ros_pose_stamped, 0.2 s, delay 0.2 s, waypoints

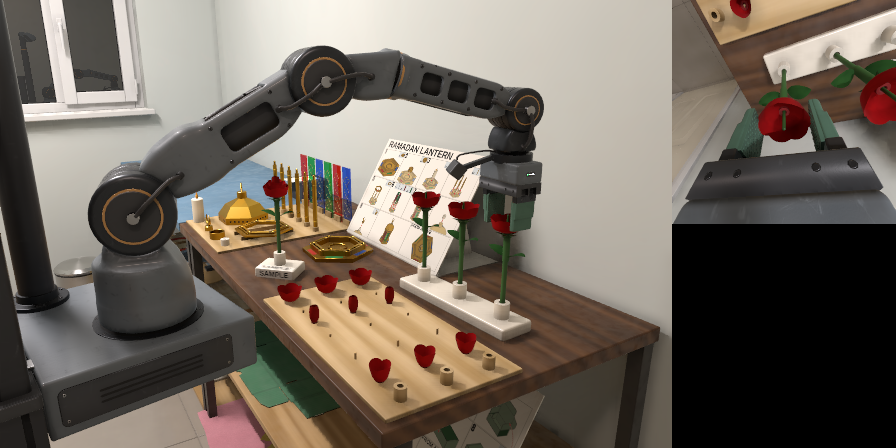R 623 -219 213, 1 0 -100, 23 97 0, 56. Base. Camera -167 -760 476, 58 76 -28, 79 -61 -2
pose: {position: {x: 0.6226, y: -0.2186, z: 0.2129}, orientation: {x: 0.118, y: 0.993, z: 0.000, w: 0.003}}
gripper: {position: 0.0564}
base: {forward: 0.0000, left: 0.0000, turn_left: 0.000}

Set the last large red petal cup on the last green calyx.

pose: {position: {x: 0.6227, y: -0.2187, z: 0.2133}, orientation: {x: 0.118, y: 0.993, z: 0.000, w: 0.003}}
gripper: {position: 0.0693}
